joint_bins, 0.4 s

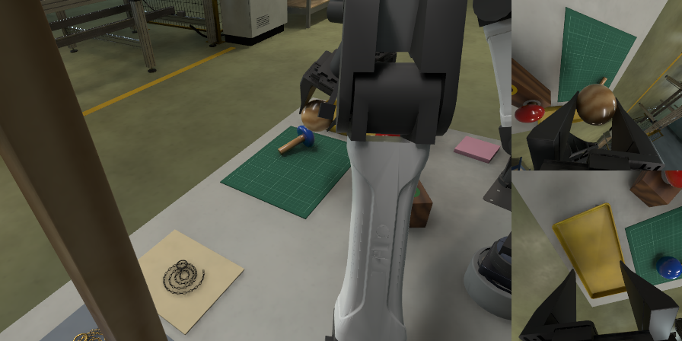R joints 1 26 73 82 91 2, 396 -296 120, -2 -2 -100, 1 100 -2, 75. L joints 55 25 67 66 108 -25, 364 -9 170, 46 -12 -88, 87 27 42, 58. Camera 3 478 485, 60 -54 -58, -70 -71 -6

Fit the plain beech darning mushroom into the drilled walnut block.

128 128 128 128 128 128 255 146 136 111 149 142 92 164
